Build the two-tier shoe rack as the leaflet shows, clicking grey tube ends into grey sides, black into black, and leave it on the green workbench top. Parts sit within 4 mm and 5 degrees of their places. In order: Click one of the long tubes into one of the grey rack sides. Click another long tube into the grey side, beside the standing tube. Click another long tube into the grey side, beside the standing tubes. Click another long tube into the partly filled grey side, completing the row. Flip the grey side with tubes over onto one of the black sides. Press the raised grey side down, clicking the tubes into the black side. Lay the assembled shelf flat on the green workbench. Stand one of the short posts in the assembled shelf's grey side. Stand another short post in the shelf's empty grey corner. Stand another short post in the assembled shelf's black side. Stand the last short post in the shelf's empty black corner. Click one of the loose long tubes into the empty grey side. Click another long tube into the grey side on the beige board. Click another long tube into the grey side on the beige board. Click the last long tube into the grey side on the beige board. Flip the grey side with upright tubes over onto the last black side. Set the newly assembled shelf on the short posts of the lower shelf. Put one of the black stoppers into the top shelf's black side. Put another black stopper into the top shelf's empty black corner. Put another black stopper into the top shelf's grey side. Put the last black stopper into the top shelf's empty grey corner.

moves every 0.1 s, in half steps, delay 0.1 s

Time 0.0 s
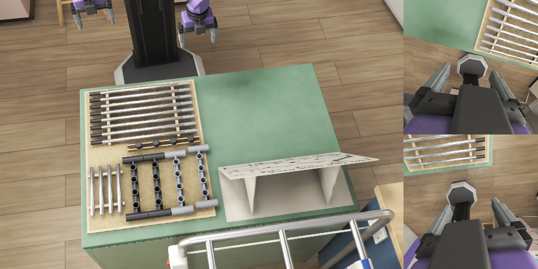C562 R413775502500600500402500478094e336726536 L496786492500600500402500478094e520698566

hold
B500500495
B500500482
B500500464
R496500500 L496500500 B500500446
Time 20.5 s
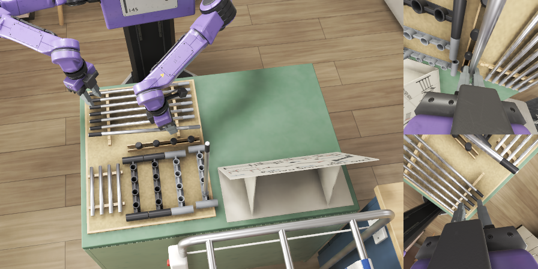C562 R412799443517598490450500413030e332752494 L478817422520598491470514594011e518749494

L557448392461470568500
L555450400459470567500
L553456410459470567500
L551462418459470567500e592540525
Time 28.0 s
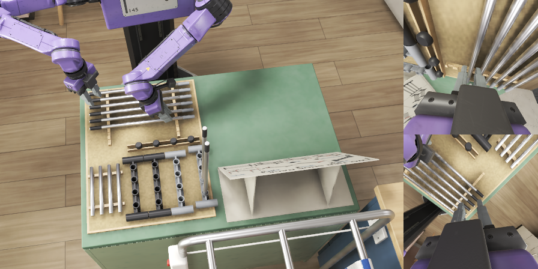C562 R412799443517598490450500413030e332751494 L471833445540592498486508599019e509748493

L498520499e501510498
L500508500500502500481
hold
hold
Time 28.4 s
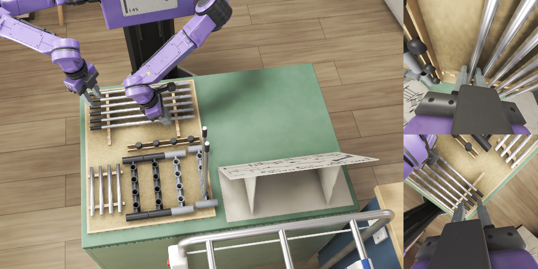C562 R412799443517598490450500413030e332751494 L470836445539592498486508599012e509749493

hold
L500498500
L500490500
L500478500
L504458495498498504500
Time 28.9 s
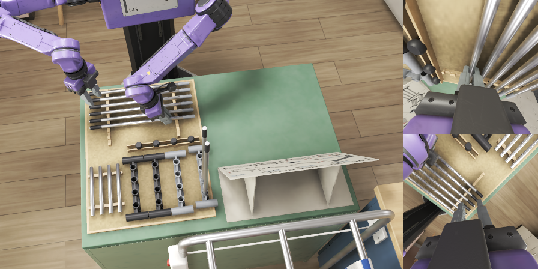C562 R412799443517598490450500413030e332751494 L470835445539592498486508599011e509749493

L511442487499498506500
L526434466498494517500
L541436442497492530500e572490508
L560442413492488547500e601508507
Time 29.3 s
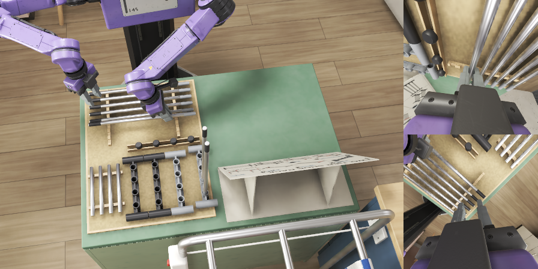C562 R412799443517598490450500413030e332751494 L473826442534594498484508598011e515744495

L568448397491486560500e611526509
L566450392485482568500e609534513
L555450396480480573500
L545448404476480573500
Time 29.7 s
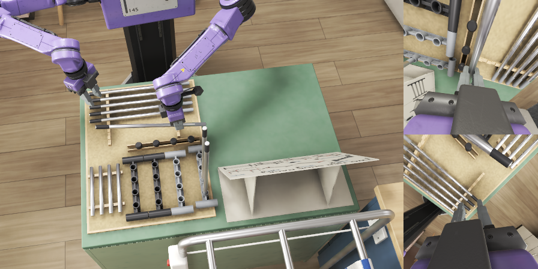C562 R412799443517598490450500413030e332751494 L484817425501600493473506596011e533749497

L538450412473482574500
L534454421470482575500
L532458429469482574500
L529462436469482574500e570572534
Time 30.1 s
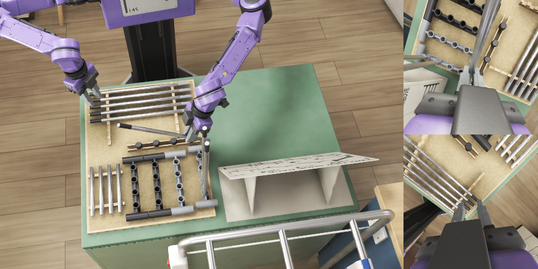C562 R412799443517598490450500413030e332751494 L490808410461589476460506591011e547757501

L528466442469482574500e558580528
L527472449470484572500e546588529
L527478453470484566500e531590524
L522484464476488553500e517576519
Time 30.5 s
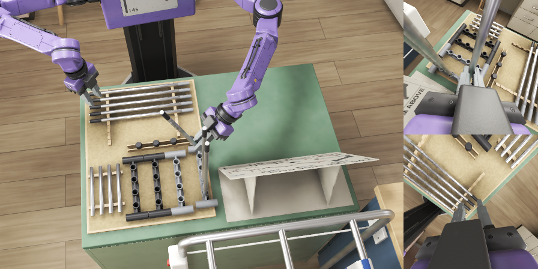C562 R412799443517598490450500413030e332752494 L496802401432559457448503586011e555771506

L517490475483490539500
L506496487490496522500
hold
hold
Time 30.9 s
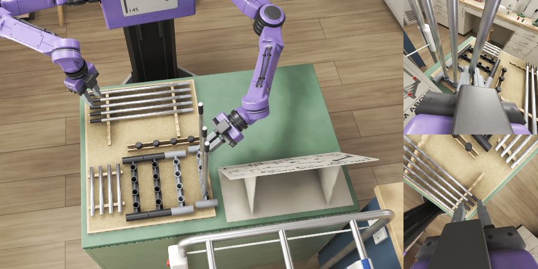C562 R412799443517598490450500413030e332752494 L499801396424539448444500583011e556778507

hold
hold
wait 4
L497498501
hold
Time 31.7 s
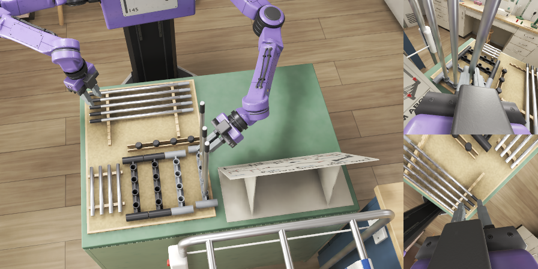C562 R412799443517598490450500413030e332751494 L498801396424539448444500583011e556778507

hold
hold
L501518503
L501534503501500503500
L501548503
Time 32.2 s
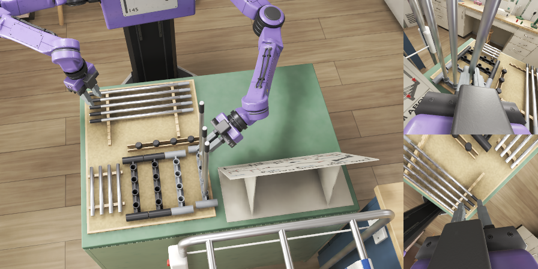C562 R412799443517598490450500413030e332751494 L498802397424539448444500583011e556779508

L500548500
L500546500
L500544500
L499540502
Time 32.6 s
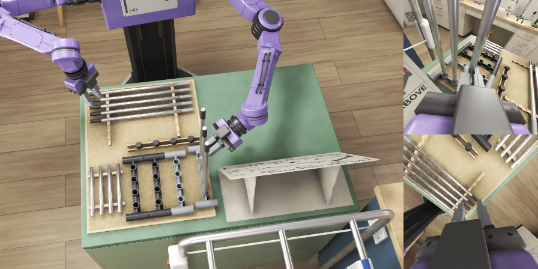C562 R412799443517598490450500413030e332751494 L498810397423538448444499583011e554783508

L500534500
L500528500
L500530500
L498532499
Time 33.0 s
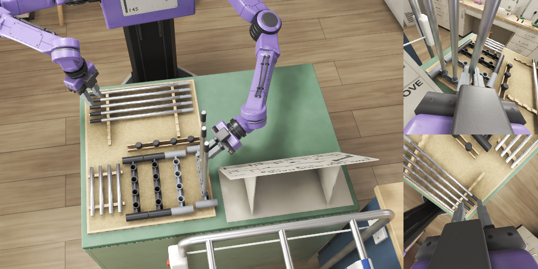C562 R412799444517598490450500413030e332751494 L498813397423536448444500583011e554785508

L498528499
L498516499
L498504499
L498500499
hold
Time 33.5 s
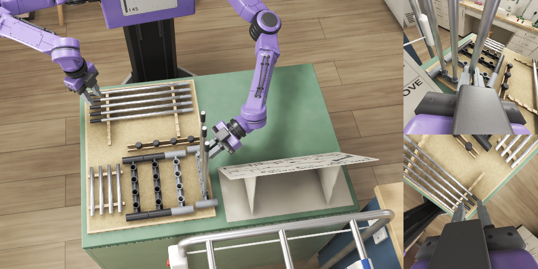C562 R412799444517598490450500413030e332752494 L498814397423537448444500583011e554784508

hold
hold
hold
hold
hold
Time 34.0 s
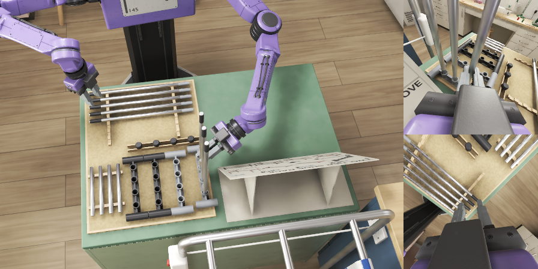C562 R412799443517598490450500413030e332751494 L498813397423538448444500583011e554784508

L503500499
hold
hold
hold
L502500501501498498513
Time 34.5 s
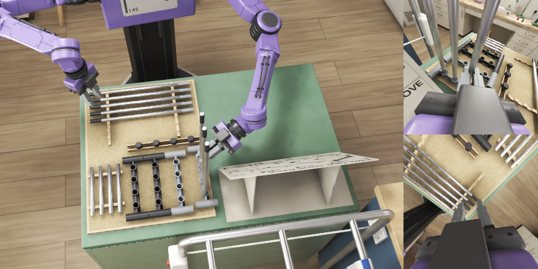C562 R412799443517598490450500413030e332751494 L498813397423538448444500583011e554784507

hold
hold
L500500500500500500500
L502500501
L512498508
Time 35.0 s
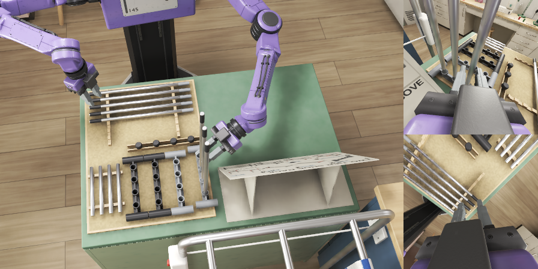C562 R412799443517598490450500413030e332751494 L499813397424538448443500582024e554784508

L526496519
L545492535502502496500
L552490548504504491500e547486541
L535494557513510477500e539468530
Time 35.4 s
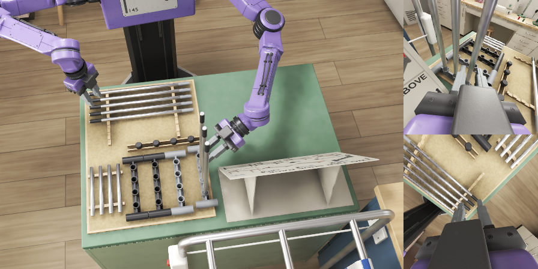C562 R412799443517598490450500413030e332751494 L503813400424539448444500583024e560782512

L504504560520514463500
L468514560528520447500
L447522559533524436500
L434528563537526429500
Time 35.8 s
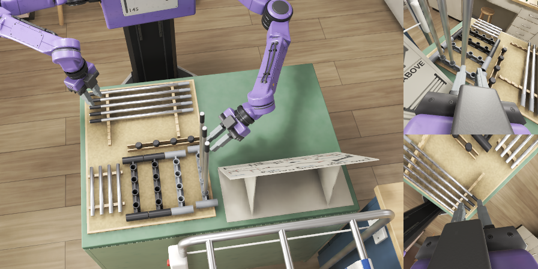C562 R412799443517598490450500413030e332751494 L504813411431561460451501587024e562772512

L434532568536526426495
L435534575534526425500e424428445
L435532579534528425500e410434447
L432530589532528424500e397438448
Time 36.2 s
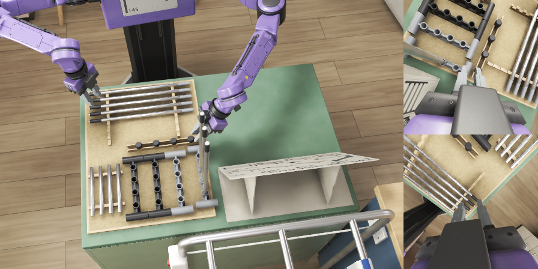C562 R412799443517598490450500413030e332752494 L492819422459590485465500594019e551759504

L430524595529526423500e385438453
L427516605523524420500e374438461
L427508609521522421500e363440471
L432506603514518429500e363448480
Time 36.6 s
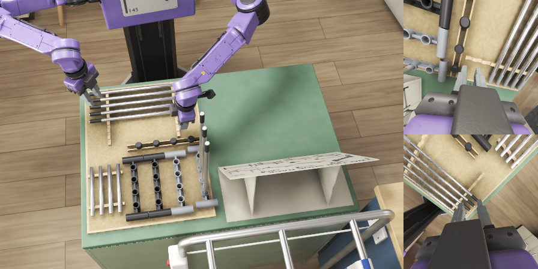C562 R412799443517598490450500413030e332751494 L480823438502600504479496598019e531748496

L442510587509514440500e375466488
L460516559505510458500
L477520533
L491518514503502490500
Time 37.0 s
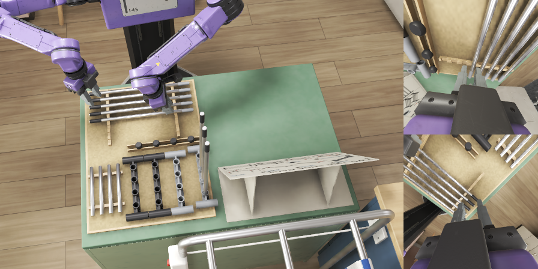C562 R412799443517598490450500413030e332751494 L470825452535593508486497599019e513744495

L497510505
hold
hold
hold
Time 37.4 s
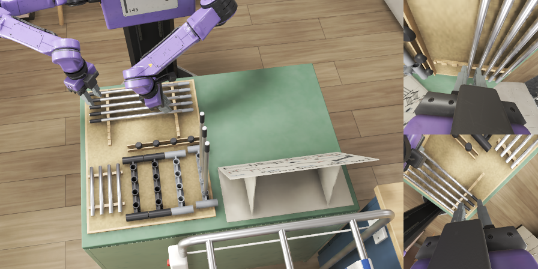C562 R412799443517598490450500413030e332751494 L470827453537592509486496599019e512745494

hold
hold
L500508500
L500518500
L500536500
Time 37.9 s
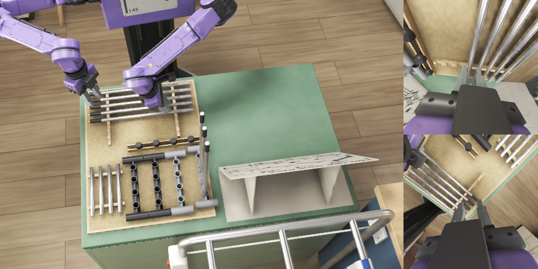C562 R412799443517598490450500413030e332752494 L470828453537592509486496599019e512745494

L498546499501500503500
L498544499
L498534499
L498518499
